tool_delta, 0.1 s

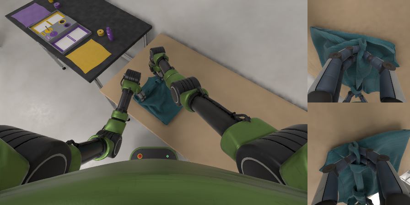R 53 832 557, 36 90 -24, 68 -43 -59, 3, tips 0 -13 143, 12 7 147, -12 8 147. L -78 831 398, 36 90 -23, -68 42 60, 0, tips 0 14 143, 12 -4 146, -12 -2 146. Base. Head 0 66. Camera 879, 0 91 40, 100 0 0

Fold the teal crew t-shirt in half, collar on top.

R499500500500500500536t500481502i500523499m500521500 L500500500500500500535t500518502i500478500m500477500 B500500500
